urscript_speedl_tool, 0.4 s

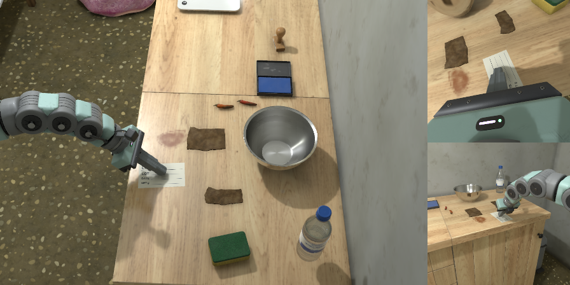R -139 1170 715, 64 76 -8, -12 0 -99, 0. Base. Camera 1187, 0 82 57, 100 -1 0

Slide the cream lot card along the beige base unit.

speedl(in_tool([0.012, 0.081, 0.011, -0.02, 0.00, 0.05]), a=5)
rq_move(255)
set_base([0.000, 0.000, 0.000])
